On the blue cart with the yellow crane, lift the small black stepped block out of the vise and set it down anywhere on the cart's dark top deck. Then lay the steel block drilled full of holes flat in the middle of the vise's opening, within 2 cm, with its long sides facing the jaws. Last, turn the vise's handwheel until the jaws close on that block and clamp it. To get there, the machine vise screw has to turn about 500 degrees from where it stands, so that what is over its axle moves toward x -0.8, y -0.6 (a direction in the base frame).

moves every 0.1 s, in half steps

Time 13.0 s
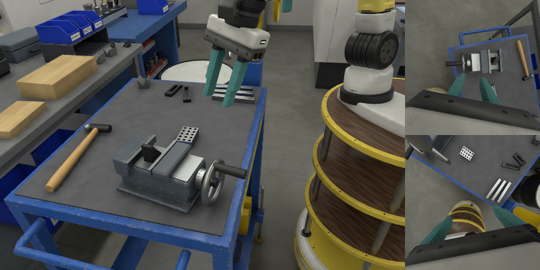C535 R544549464500600500451500587110e622496503 L500575384469595493428481566040e609521406

L399548499498488523500
L401548499497486522500
L402550502497486522500
L406548503496488524500
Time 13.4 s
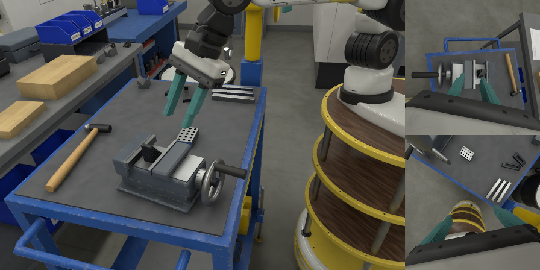C535 R544549464500600500451500587110e622496503 L478586384456589488425471559040e596535408

L410546503496488524500
L427536502496490518500
L451524500497494514500
L475512500
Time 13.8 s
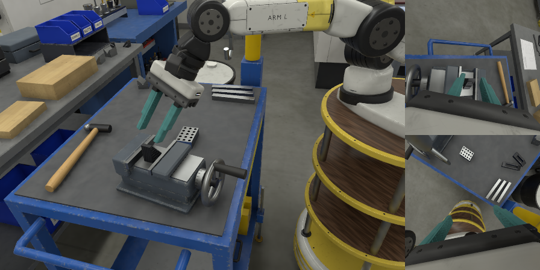C535 R544549464500600500451500587110e622496503 L464594385447583483425464556040e587548410

L494502500
hold
hold
hold
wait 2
